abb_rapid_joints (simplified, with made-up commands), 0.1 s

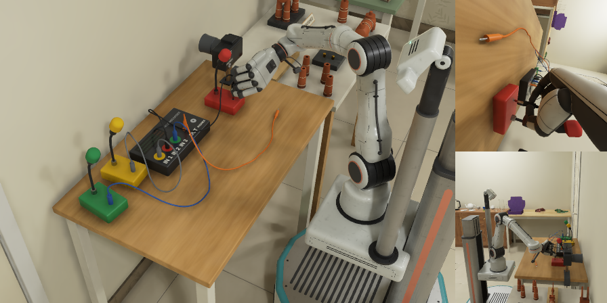R joints 37 12 106 -81 -104 23, 609 -101 89, 82 30 -49, -34 94 1, 1, tips 25 49 154, 26 79 157, 9 64 89, -14 61 79, -31 60 72. Torso joints 246. Base. Camera -146 1281 1266, 35 -64 -69, -88 -48 0
MoveAbsJ [37.3,12.2,105.7,-80.8,-104.3,23.3], v10, fine, tool0;
g_MoveTo 0.7;
Set_thumb [25.5,49.1,154.4];
Set_index [26.0,78.5,157.4];
Set_middle [9.4,63.6,88.8];
Set_ring [-14.3,60.9,79.2];
Set_little [-31.3,59.7,72.2];
Set_torso [245.9];
Set_base [0.0,0.0,0.0];

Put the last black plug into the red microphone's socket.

MoveAbsJ [37.0,12.4,105.7,-80.9,-103.8,23.0], v20, fine, tool0;
g_MoveTo 0.3;
Set_thumb [26.0,54.3,152.3];
Set_index [27.4,72.0,153.7];
Set_middle [9.4,63.7,88.7];
Set_ring [-14.9,60.7,79.2];
Set_little [-30.4,58.9,72.3];
Set_base [-0.1,0.0,0.0];
